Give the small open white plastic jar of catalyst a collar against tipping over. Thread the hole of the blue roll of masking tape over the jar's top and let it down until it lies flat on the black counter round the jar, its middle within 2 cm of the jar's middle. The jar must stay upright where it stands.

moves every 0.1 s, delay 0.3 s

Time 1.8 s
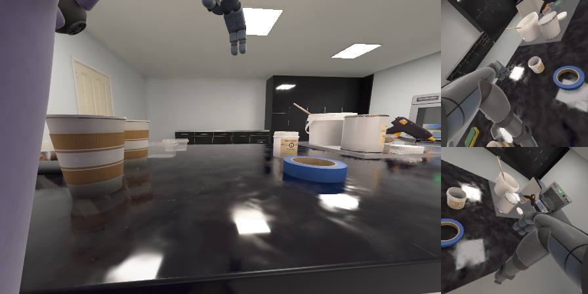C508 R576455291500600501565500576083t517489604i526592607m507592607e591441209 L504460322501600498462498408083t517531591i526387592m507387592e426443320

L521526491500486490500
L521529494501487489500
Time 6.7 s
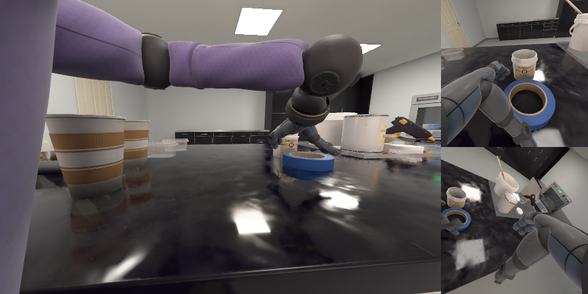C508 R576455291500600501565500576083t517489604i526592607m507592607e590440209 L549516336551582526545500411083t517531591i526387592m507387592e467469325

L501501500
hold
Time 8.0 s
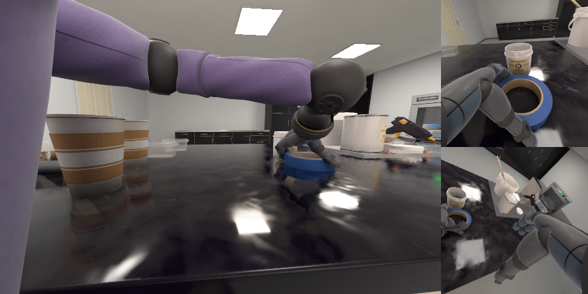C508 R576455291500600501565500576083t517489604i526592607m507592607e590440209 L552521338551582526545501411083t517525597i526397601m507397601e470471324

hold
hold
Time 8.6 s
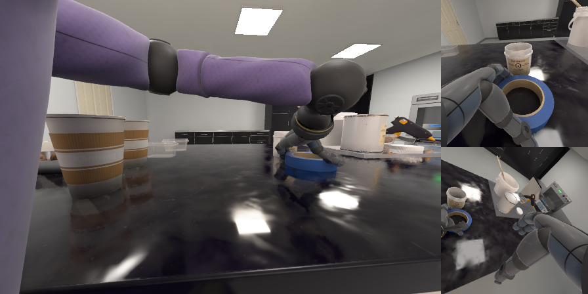C508 R576455291500600501565500576083t517489604i526592607m507592607e591440209 L552521338551582526545500411083t518530591i526399601m507399601e470471324

Lt500482509i500521504m500511503
Lt500480508i500520503m500511503
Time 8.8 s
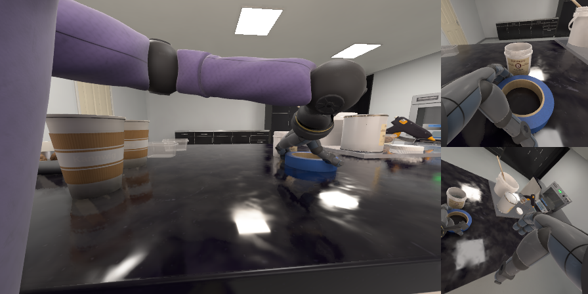C508 R576455291500600501565500576083t517489604i526592607m507592607e590440209 L552521338551582526545500411083t517527594i526401602m507401602e470471324

Lt500479508i500521504m500512504
Lt501479507i500521503
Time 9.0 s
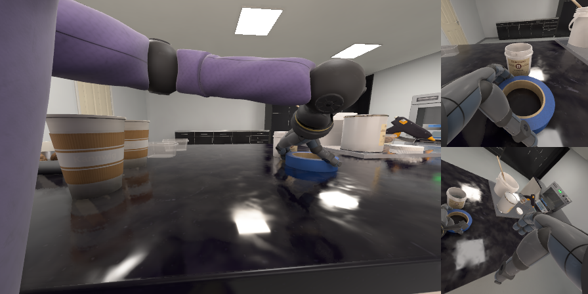C508 R576455291500600501565500576083t517489604i526592607m507592607e591440209 L552521338551582526545500411083t518523597i526403603m507403603e470471324

L499495499i500522503m500512503
L499485500
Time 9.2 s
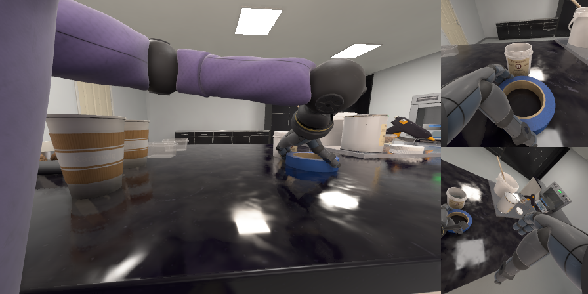C508 R576455291500600501565500576083t517489604i526592607m507592607e590440209 L552521338551582526545500411083t517521599i526404603m507404603e470471324

L499472501
L498461501e497481498
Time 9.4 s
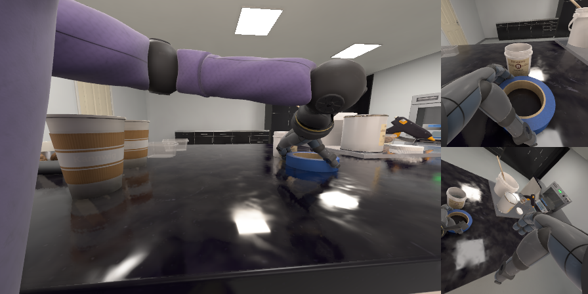C508 R576455291500600501565500576083t517489604i526592607m507592607e590440209 L552520338551582527545501411083t517521599i526404604m507404604e470471324

L497453503e494477498
L495448507500499500500e494476497
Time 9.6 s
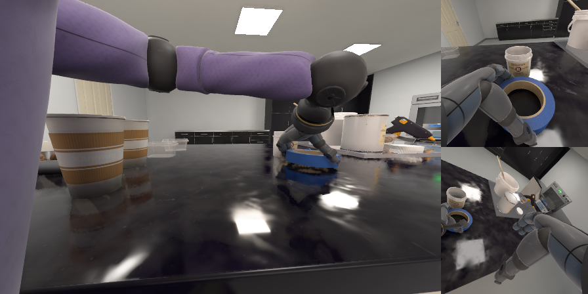C508 R576455291500600500565500576083t517489604i526592607m507592607e590440209 L552517338551582526545501411083t517520599i526404604m507404604e469470324

L494448511e493478497
L494448514t502481506i500523503m500513503e493478496
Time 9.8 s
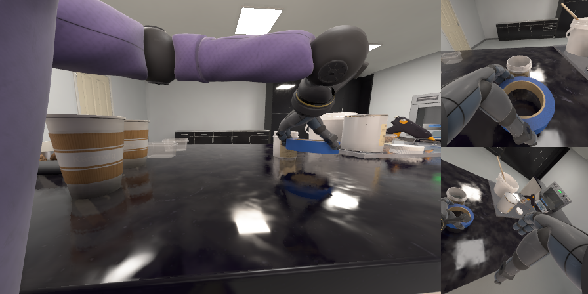C508 R576455291500600501565500576083t517489604i526592607m507592607e590440209 L552508339551582526545500411083t517520599i526404604m507404604e468466323

L492451519500499499500
L491454525
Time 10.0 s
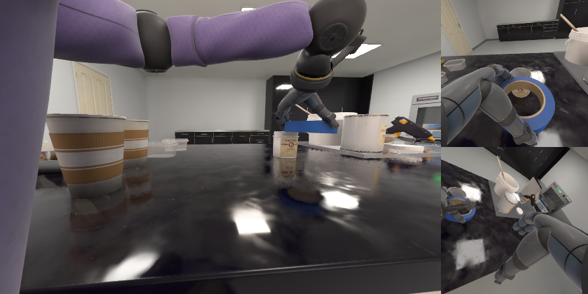C508 R576455291500600501565500576083t517489604i526592607m507592607e590440209 L551497341551582527546500411083t517520599i526404604m507404604e467461323

L492465533500498500500
L494480540500498500500
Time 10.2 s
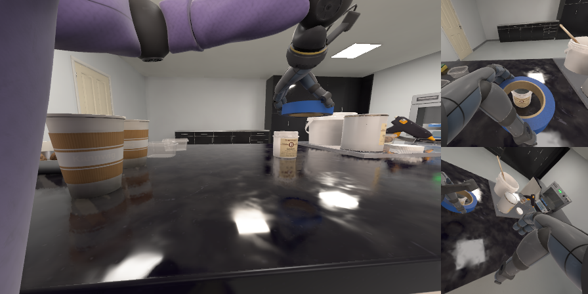C508 R576455291500600501565500576083t517489604i526592607m507592607e590441209 L550486345551582527546500411083t517520599i526404604m507404604e465456322

L499502537500498499500
L504527526t501482506i500522503e507517504
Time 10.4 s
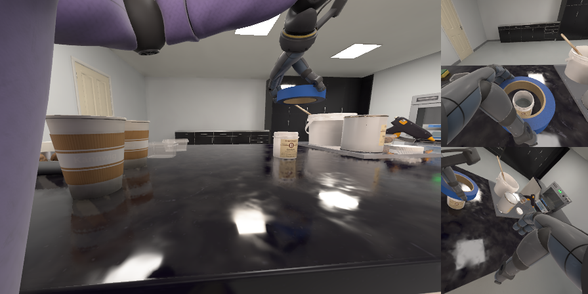C508 R576455291500600501565500576083t517489604i526592607m507592607e591441209 L548478351551582527547500412083t517521599i526404604m507404604e463453322

L506540513501499499500e508518504
L505539505
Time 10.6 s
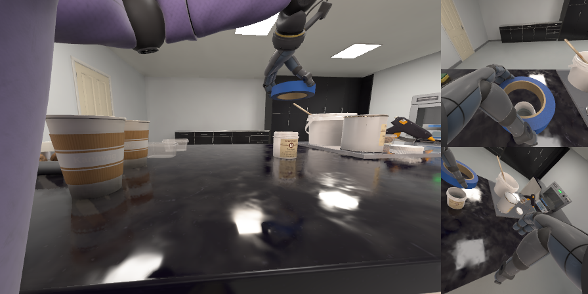C508 R576455291500600501565500576083t517489604i526592607m507592607e591441209 L547475360550582528549500413083t518521599i526404604m507404604e462452322

L502530500
L500522499
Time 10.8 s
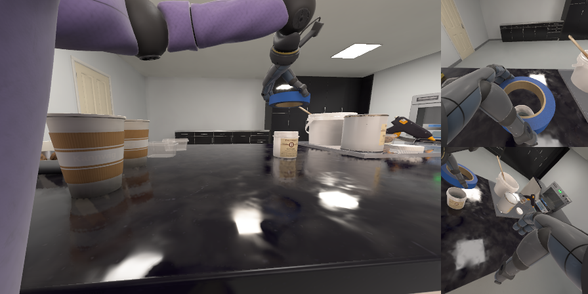C508 R576455291500600501565500576083t517489604i526592607m507592607e591440209 L549482365550582528549499413083t518521599i526404604m507404604e463455322

L500512499
L500505498
